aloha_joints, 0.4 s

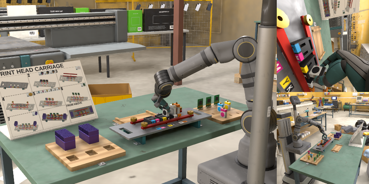R joints -7 7 33 113 -61 62 57, 442 126 919, 2 -57 -82, 100 4 -1, 17, tips 10 18 104, 12 57 106, 6 38 53. Torso joints 429. Base. Camera -693 1029 1390, 80 -54 -26, -56 -83 -1
[-0.130, 0.130, 0.569, 1.979, -1.056, 1.075, 0.989, 0.21, 0.010, 0.018, 0.104, 0.012, 0.057, 0.106, 0.006, 0.038, 0.053, 0.429, 0.000, 0.000, 0.000]

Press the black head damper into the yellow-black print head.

[-0.088, 0.008, 0.550, 1.979, -0.939, 1.051, 0.845, 0.29, 0.011, 0.012, 0.104, 0.012, 0.064, 0.106, 0.006, 0.037, 0.055, 0.430, 0.000, 0.000, 0.000]
